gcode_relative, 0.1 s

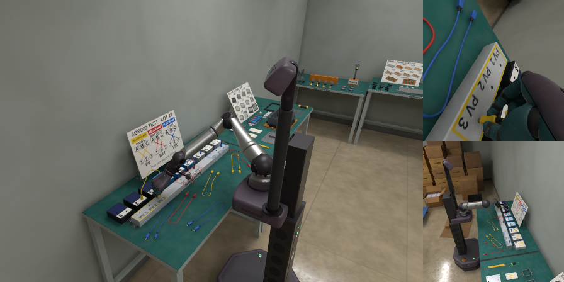R 555 232 68, 39 2 -92, 0 100 2, 0, tips 14 37 124, 16 57 125, 6 45 63, -10 43 56, -22 41 51. Base. Camera -328 1086 1040, 47 -75 -47, -85 -53 0

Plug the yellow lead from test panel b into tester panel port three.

G91 G1 X0.4 Y-1.0 Z-1.3
